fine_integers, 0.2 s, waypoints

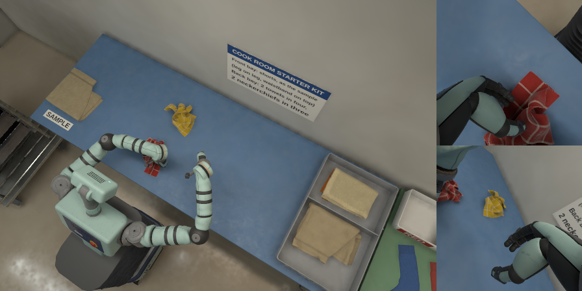R 594 -307 202, 0 0 -100, 81 59 0, 39, tips 13 13 104, 18 64 105, 3 66 106. L 499 -56 56, -9 70 -71, -8 70 71, 37, tips 12 -15 104, 18 -64 105, 4 -64 106. Base. Camera 261 -645 1707, 28 20 -94, 52 -86 -2
59413,-30679,20201,14262,27971,50,3905,1288,1343,10421,1771,6450,10511,335,6565,10573,49875,-5596,5606,1723,-28520,-11822,3688,1237,-1484,10428,1787,-6423,10549,376,-6440,10556,0,0,0

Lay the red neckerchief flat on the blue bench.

59473,-30598,20209,14280,27941,35,3884,1250,1355,10410,1807,6507,10545,339,6559,10578,49828,-5437,5578,1725,-28518,-11820,3724,1248,-1458,10429,1783,-6430,10547,380,-6464,10551,0,10,1
